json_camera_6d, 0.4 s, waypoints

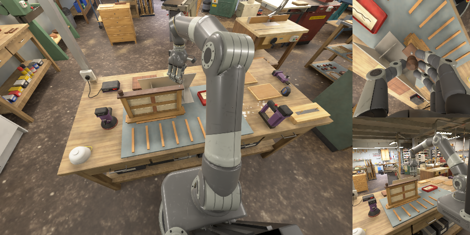R 15 -252 827, 0 60 80, -55 67 -50, 27, tips 0 -24 176, 30 18 177, 0 26 179, -30 17 176. Base. Head -11 53. Camera 847, 0 -60 -80
{"arm": {"position": [0.015, -0.252, 0.827], "rotation": [0.836, 0.439, -0.329, -0.548, 0.670, -0.500], "gripper": 0.027, "thumb": [0.000, -0.024, 0.176], "index": [0.030, 0.018, 0.177], "middle": [0.000, 0.026, 0.179], "ring": [-0.030, 0.017, 0.176]}, "base": [0.000, 0.000, 0.000], "head": [-0.190, 0.930]}

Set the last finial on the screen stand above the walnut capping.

{"arm": {"position": [0.021, -0.234, 0.845], "rotation": [0.919, 0.315, -0.238, -0.395, 0.736, -0.550], "gripper": 0.011, "thumb": [0.000, -0.016, 0.173], "index": [0.030, 0.018, 0.177], "middle": [0.000, 0.013, 0.175], "ring": [-0.030, 0.018, 0.176]}, "base": [0.000, 0.000, 0.000], "head": [-0.189, 0.929]}
